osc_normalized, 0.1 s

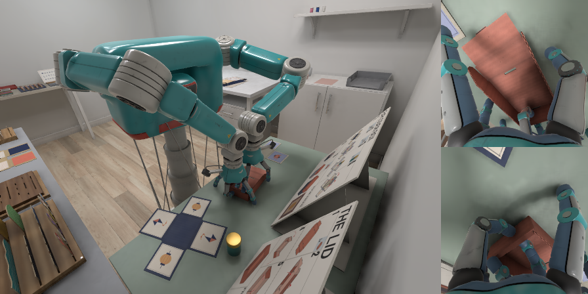R 381 -2 7, 0 0 -100, -25 97 0, 2, tips 0 -7 110, 78 0 120, 0 8 110, -79 0 120. L 371 96 24, 0 2 -100, 88 47 0, 112, tips 0 63 123, 96 0 109, 0 -62 123, -102 0 103. Base. Camera 760 -350 508, -67 53 -52, 65 76 -5

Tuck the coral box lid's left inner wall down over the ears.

[0.000, 0.000, 0.000, 0.000, 0.000, 0.000, 1.00, 0.000, 0.000, 0.000, 0.007, 0.000, -0.002, 0.000, 0.000, 0.000, 0.000, 0.000, 0.000, 0.000, 0.000, 0.000, 0.000, 0.000, 0.000, -0.77, 0.000, 0.000, 0.000, 0.000, 0.000, 0.000, 0.000, 0.000, 0.000, 0.012, 0.000, 0.005, 0.000, 0.000, 0.000]
